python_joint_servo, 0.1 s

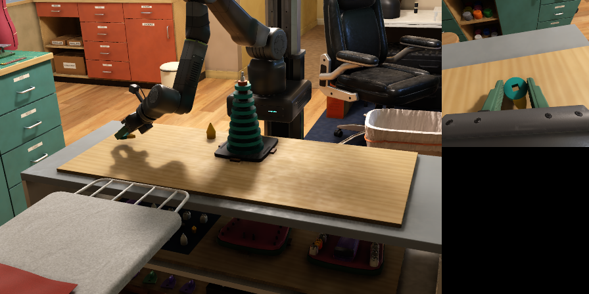R joints 15 63 89 -76 53 -36, 565 -329 52, -8 -78 -62, -99 10 0, 39. Torso joints 498. Base. Camera 1922 642 662, -84 -38 -38, -40 92 -5
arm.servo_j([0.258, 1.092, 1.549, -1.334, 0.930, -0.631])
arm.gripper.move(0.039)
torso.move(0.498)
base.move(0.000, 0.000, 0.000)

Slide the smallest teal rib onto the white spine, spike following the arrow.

arm.servo_j([0.206, 0.979, 1.660, -1.369, 0.910, -0.652])
arm.gripper.move(0.029)
